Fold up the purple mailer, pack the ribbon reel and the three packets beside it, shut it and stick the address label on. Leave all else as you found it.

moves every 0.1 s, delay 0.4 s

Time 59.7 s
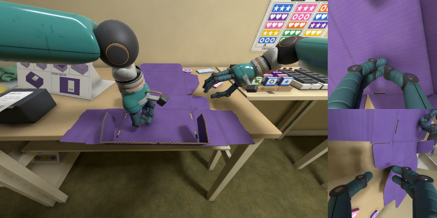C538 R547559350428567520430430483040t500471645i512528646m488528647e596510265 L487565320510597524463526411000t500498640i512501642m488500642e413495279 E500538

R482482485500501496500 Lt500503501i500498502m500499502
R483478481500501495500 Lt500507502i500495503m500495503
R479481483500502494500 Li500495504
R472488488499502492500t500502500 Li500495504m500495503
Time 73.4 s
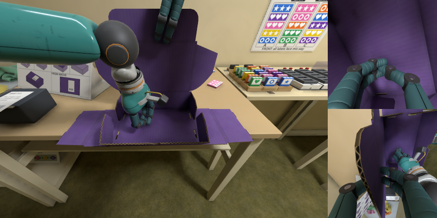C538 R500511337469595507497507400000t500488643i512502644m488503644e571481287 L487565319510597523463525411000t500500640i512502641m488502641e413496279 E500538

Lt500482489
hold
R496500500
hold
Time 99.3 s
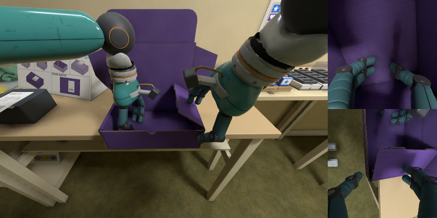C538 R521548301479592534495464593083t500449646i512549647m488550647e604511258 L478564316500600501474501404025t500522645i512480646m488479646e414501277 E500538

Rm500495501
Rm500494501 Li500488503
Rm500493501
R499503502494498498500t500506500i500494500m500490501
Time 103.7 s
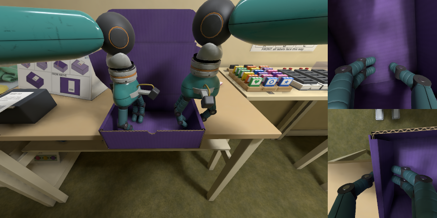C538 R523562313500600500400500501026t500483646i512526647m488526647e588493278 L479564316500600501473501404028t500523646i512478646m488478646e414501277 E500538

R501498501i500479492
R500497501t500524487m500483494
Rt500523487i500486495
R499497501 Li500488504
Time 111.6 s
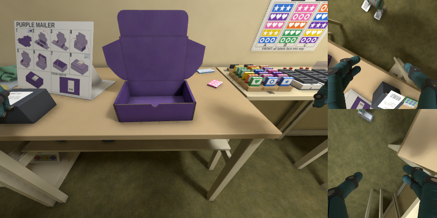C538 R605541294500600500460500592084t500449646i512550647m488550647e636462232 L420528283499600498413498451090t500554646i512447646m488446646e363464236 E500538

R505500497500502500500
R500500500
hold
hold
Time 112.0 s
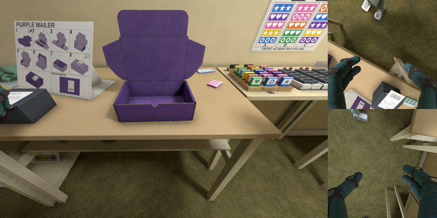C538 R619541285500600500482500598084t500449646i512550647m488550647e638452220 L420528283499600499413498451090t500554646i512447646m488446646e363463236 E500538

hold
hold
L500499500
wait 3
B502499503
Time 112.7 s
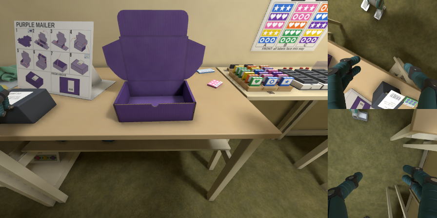C538 R620541285500600500484500599084t500449646i512550647m488550647e638451219 L420528283499600498413498451090t500554646i512447646m488446646e363464236 E500538

B506495512
B512490525
B519485538
B525481549
B530477559
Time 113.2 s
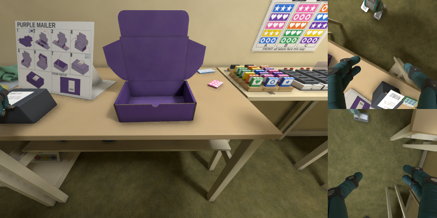C538 R620541285500600500484500599084t500449646i512550647m488550647e638451219 L420528283499600499413498451090t500554646i512447646m488446646e364463237 E500538

B534475566
B537473571
B538473573
B538473574
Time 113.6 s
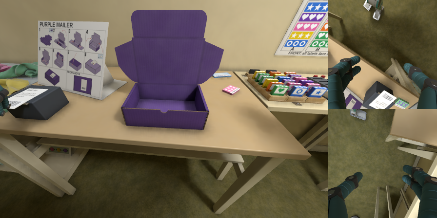C538 R620541285500600500484500599084t500449646i512550647m488550647e637451215 L420528283499600499413498451090t500554646i512447646m488446646e363463238 E500538

B537474571
B534475566
B530478559
B524481549
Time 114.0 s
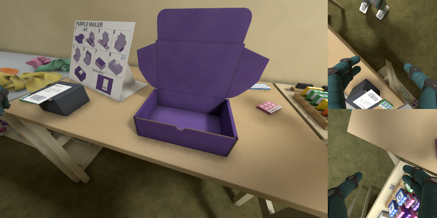C538 R620541285500600500484500599084t500449646i512550647m488550647e638451220 L420528283499600499413498451090t500554646i512447646m488446646e363463236 E500538

B519485538
B513490526
B506495513
hold
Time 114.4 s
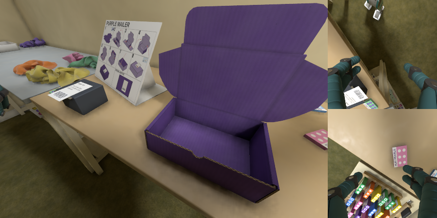C538 R620542285500600500484500599084t500449646i512550647m488550647e637451215 L420528283499600499413498451090t500554646i512447646m488446646e363463237 E500538

hold
L500500499
hold
hold
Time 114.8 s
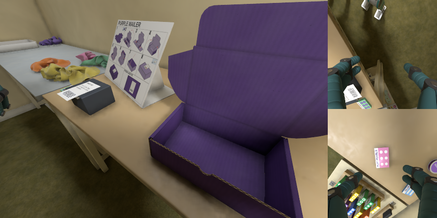C538 R620542285500600500484500599084t500449646i512550647m488550647e638451219 L420528283499600498413498451090t500554646i512447646m488446646e363463236 E500538

hold
hold
E497500
E479501
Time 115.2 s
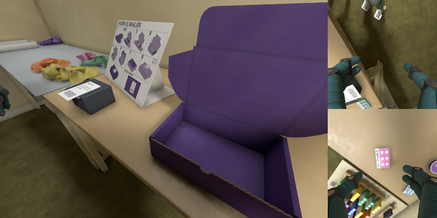C538 R620541285500600500484500599084t500449646i512550647m488550647e638451219 L420528283499600498413498451090t500554646i512447646m488446646e363463236 E500538

E449504
E416508
E391511
E382511
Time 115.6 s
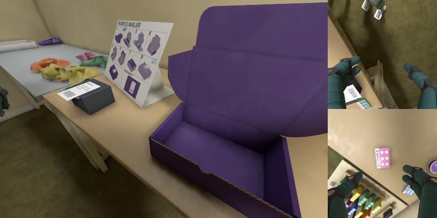C538 R620541286500600500483500599084t500449646i512550647m488550647e638451221 L419528283499600498413498450090t500554646i512447646m488446646e363463235 E500538

E391510
E417508
E451505
hold
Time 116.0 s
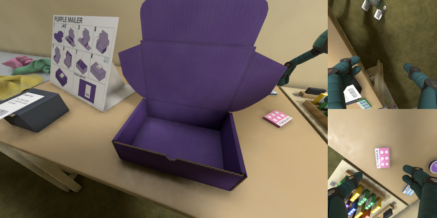C540 R591541325500600500449500586084t500449646i512550647m488550647e632450271 L405527251499600498437498422090t500554646i512447646m488446646e370463186 E479540

hold
hold
hold
hold
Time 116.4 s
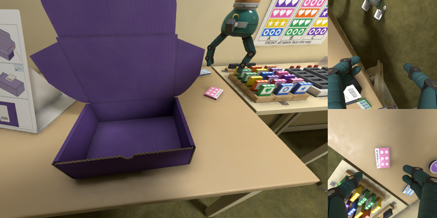C542 R554540350500600500424500565084t500449646i512550647m488550647e610450312 L403526219500600498466498406090t500554646i512447646m488446646e391462146 E460542

hold
R499513499
R498526498
R497532497500499500500
R497532498
R497529498500499500500
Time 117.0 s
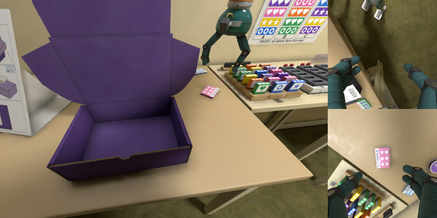C542 R551540351500600500422500562084t500449646i512550647m488550647e608449315 L403526216500600498469498405090t500554646i512447646m488446646e393462143 E458542

R498523498
R499512499
hold
R500500500
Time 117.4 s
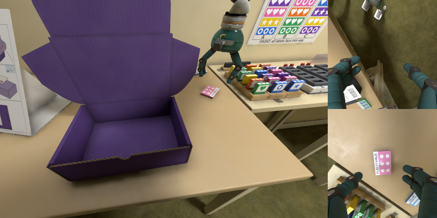C542 R550551350500600500421500562084t500449646i512550647m488550647e606458318 L403526216500600498469498405090t500554646i512447646m488446646e393462143 E458542

hold
Rt500505500i500496500m500496500
R499502499t500511500i500488500m500488500
R499505499t500509500i500494500m500494500
R499506500t500501500
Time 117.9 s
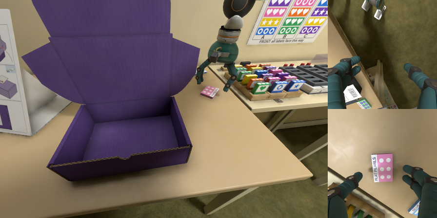C542 R549559350500600500421500561084t500449646i512550647m488550647e605462319 L403526216500600498469498405090t500554646i512447646m488446646e393462143 E458542

R500506500t500499500i500499500m500499500
R500505500t500510499i500486499m500486499
R500505500t500504500i500496500m500496500
R500506500t500512498i500491499m500491499
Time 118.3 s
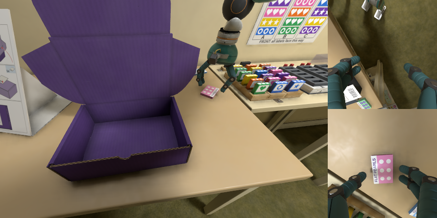C542 R549560350500600500421500561068t500458646i512542647m488543647e605463319 L403526216500600498469498405090t500554646i512447646m488446646e393462143 E458542

R500506500t500498500i500503500m500503500
R500506500
R500505500
R500505500
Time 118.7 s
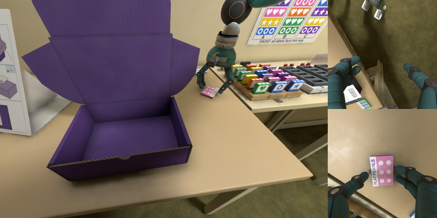C542 R549562350500600500421500561055t500463645i512535646m488535646e604464319 L403526216500600498469498405090t500554646i512447646m488446646e393462143 E458542

R500505500
R500500500
Ri500502501
Rm500501501
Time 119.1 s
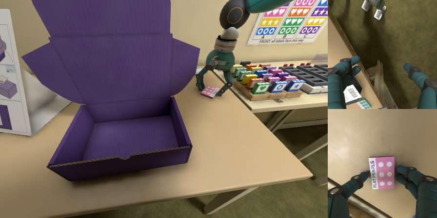C542 R549565350500600500421500561059t500462645i512537646m488537646e604466320 L403526216500600498469498405090t500554646i512447646m488446646e393462143 E458542

hold
hold
hold
R500502500t500502500i500498500m500498500
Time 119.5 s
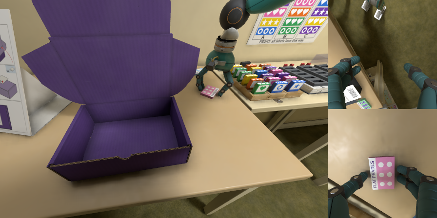C542 R549565350500600500421500561060t500461645i512538647m488538647e604466320 L403526216500600498469498405090t500554646i512447646m488446646e393462143 E458542

R500503500t500505500i500495500m500495500
Ri500495500m500495500
R501503499t500505500i500495500m500495500
Rt500505500i500495500m500495500
Rt500505500i500495500m500495500
Rt500505500i500495500m500495500
Rt500505500i500495500m500495500
Rt500501500i500495500m500495500
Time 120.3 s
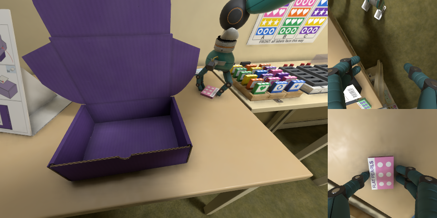C542 R549565350499600500421499561053t500465645i512535647m488535647e604466320 L403526216500600498469498405090t500554646i512447646m488446646e393462143 E458542

Rt500501500i500499500m500499500
Rt500505499i500497499m500497499
R501501499t500508499i500495499m500495499
R501489497500498500500
R501474492499495500500m500494499
R503463478498485500500i500494499
R504463462497475500500
R505470450496468500500
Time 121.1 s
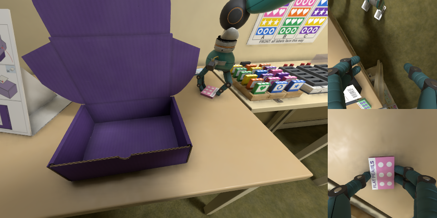C542 R549565349500600500421500561046t500468645i512532647m488532647e604466320 L403526216500600498469498405090t500554646i512447646m488446646e393462143 E458542

R504479443494465501500
R499484441492469501500
R492486442490475501500
R478487447490482500500
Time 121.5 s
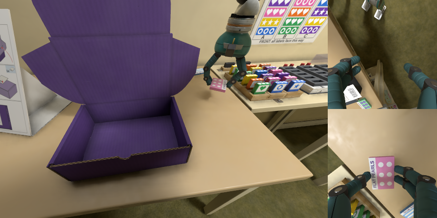C542 R550550337500600497407501536046t500468646i512531647m488531647e608454316 L403526216500600498469498405090t500554646i512447646m488446646e393462143 E458542

R464489454492489500500
R451492468496495500500
R442495480500498500500e455556533
R438497487504500500500e442550532
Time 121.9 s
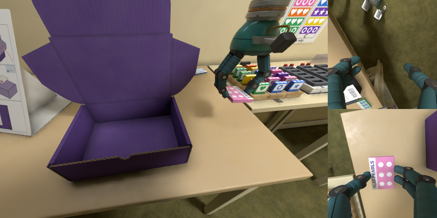C542 R548542311502599486400501494046t500468646i512531647m488531647e610445312 L403526216500600498469498405090t500554646i512447646m488446646e393462143 E458542

R437498490507500501500
R438500491509500502500
R439502491510500502500
R449518491508500502500
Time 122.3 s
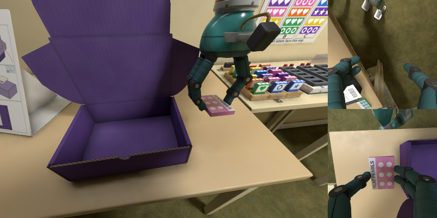C542 R525539299503598483401500486046t500468646i512531647m488531647e598465323 L403526216500600498469498405090t500554646i512447646m488446646e393462143 E458542

R463535493506500501500
R481546497504500501500
R495548499502500501500
R501540500502500501500
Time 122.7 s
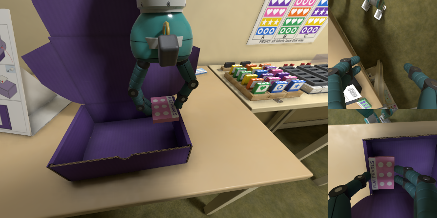C542 R501539296502600495401501486046t500468646i512531647m488531647e567481332 L403526216500600498469498405090t500554646i512447646m488446646e393462143 E458542

R502528500
R501514500
R501505500
hold
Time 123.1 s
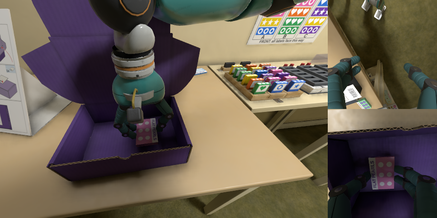C542 R490559294501600501401501486046t500468646i512531647m488531647e556494328 L403526216500600498469498405090t500554646i512447646m488446646e393462143 E458542

hold
R501501500t500504499i500498500m500497500
R501499500t500499500i500499500m500499500
R501493500t500498500i500501500m500502500
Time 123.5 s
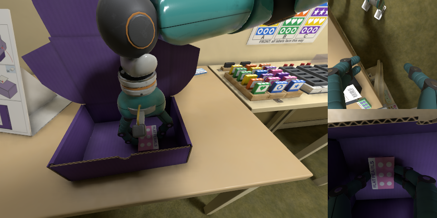C542 R491564295500600503401500486046t500468646i512531646m488531647e557497327 L403526216500600498469498405090t500554646i512447646m488446646e393462143 E458542

R500484500t500497500i500503500m500503500
R500476500t500497500i500504500m500504500
R502469500t500493500i500508500m500508500
R507458501498500500500t500485500i500516500m500515500
R515452503495501499500i500514500
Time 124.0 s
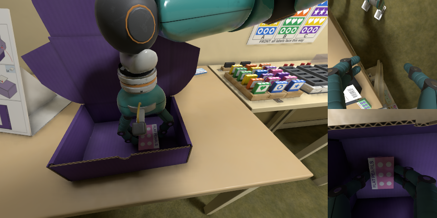C542 R491563294500600502401501486048t500466646i512531646m488531647e557497327 L403526216500600498469498405090t500554646i512447646m488446646e393462143 E458542

R535465506492501499500
R554483508490500498500
R563495509490500498500m500502500
R565500509490500498500e574458483
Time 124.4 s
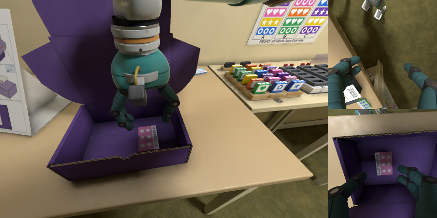C542 R493546295500600500401500487070t500456646i512543647m488542647e558490330 L403526216500600498469498405090t500554646i512447646m488446646e393462143 E458542

R564503510492500499500
R562504514495500499500
R558506523499504499500
R550508535504509499500
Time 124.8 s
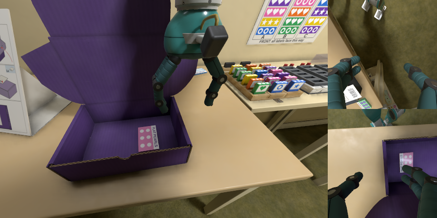C542 R516539298502599487401500487081t500450646i512549646m488548647e582476329 L403526216500600498469498405090t500554646i512447646m488446646e393462143 E458542

R534510547507515499500
R519511558509521499500
R508511563507522498500
R501509564505521498500
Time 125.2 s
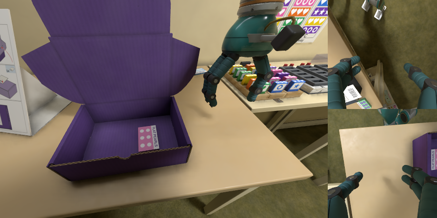C542 R543541306502598482400500492082t500450646i512549646m488549647e607453316 L403526216500600498469498405090t500554646i512447646m488446646e393462143 E458542

R497507564504520499500
R495506564503520499500
R493507564502522499500
R492507564502525499500e476530518
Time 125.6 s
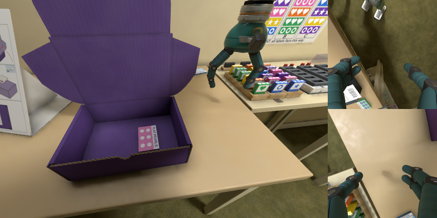C542 R551546331500600492402502522082t500450646i512549646m488549647e610447312 L403526216500600498469498405090t500554646i512447646m488446646e393462143 E458542

R492507564503529499500
R491507563503532499500
R491511557502532499500
R491514551503530499500
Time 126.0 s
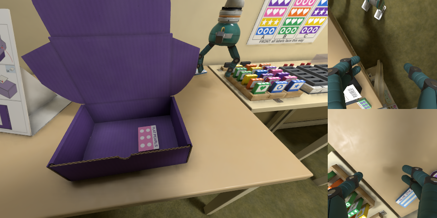C542 R549549360499600495415502552082t500450646i512549646m488549647e605460319 L403526216500600498469498405090t500554646i512447646m488446646e393462143 E458542

R493519537503523498500
R495521520502513499500
R497514509501506500500
hold
